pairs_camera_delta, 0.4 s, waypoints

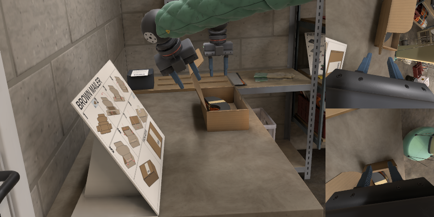R 225 -144 1443, 7 95 31, 100 -6 -4, 45. L 78 -84 1059, 44 61 66, 88 -43 -19, 45. Base. Camera 463, -6 -94 -32

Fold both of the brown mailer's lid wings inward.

R: position x=-72 y=-50 z=+36 rotation rx=-13.6 ry=+8.0 rz=-9.9 | L: position x=+1 y=-1 z=+1 rotation rx=-0.1 ry=+0.0 rz=+0.0 | base forward=+0 left=+0 turn_left=+0.0
